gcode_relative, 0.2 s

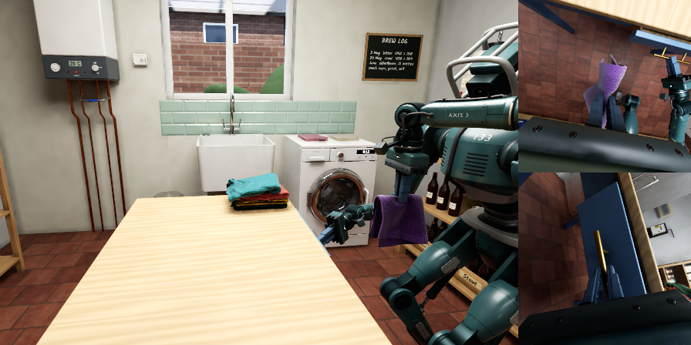R 534 -101 716, 84 48 -27, 31 0 95, 11. L 425 156 968, 0 0 -100, -1 -100 0, 9. Base. Camera 908 847 1230, -15 -95 -26, -99 15 1

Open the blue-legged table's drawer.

T1 G91 G1 X-19.8 Y0.0 Z0.0 A0.0 B0.0 C0.0 S0.0
T2 G91 G1 X0.0 Y0.0 Z0.0 A0.0 B0.0 C0.0 S4.0
